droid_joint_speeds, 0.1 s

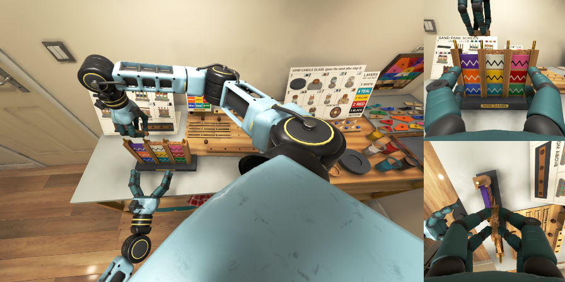R joints 77 29 -71 86 -102 103 -65, 517 -119 248, -1 -1 -100, 49 -87 0, 6, tips 18 -10 130, 19 12 131, -19 12 130, -19 -11 130. L joints 20 37 -80 106 77 32 42, 398 -53 149, 65 -75 9, -75 -66 0, 110, tips 19 63 131, 19 -63 131, -19 -63 131, -19 63 131. Torso joints 769. Base. Head -49 55. Camera 101 -53 658, 37 -43 -82, -75 -66 0

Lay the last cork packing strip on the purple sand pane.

[0.02, -0.14, -0.06, -0.14, -0.02, -0.07, -0.31, 1.00, 0.000, 0.000, 0.000, 0.000, 0.000, 0.000, 0.000, 0.000, 0.000, 0.000, 0.000, 0.000, 0.00, 0.00, 0.00, 0.00, 0.00, 0.00, 0.00, 0.02, 0.000, 0.000, 0.000, 0.000, 0.000, 0.000, 0.000, 0.000, 0.000, 0.000, 0.000, 0.000, 0.000, 0.000, 0.000, 0.00, 0.00, 0.00]
